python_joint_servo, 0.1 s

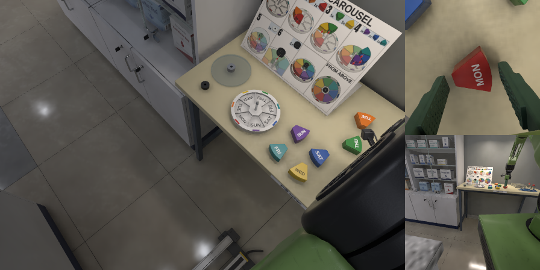R joints 19 48 91 0 41 -72, 889 -288 831, 0 0 -100, 80 -60 0, 64. Torso joints 580. Base. Camera 470 -66 1596, 36 27 -90, 54 -84 -3
arm.servo_j([0.335, 0.833, 1.594, 0.000, 0.718, -1.260])
arm.gripper.move(0.064)
torso.move(0.580)
base.move(0.000, 0.000, 0.000)

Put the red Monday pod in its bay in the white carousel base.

arm.servo_j([0.335, 0.841, 1.598, 0.000, 0.705, -1.260])
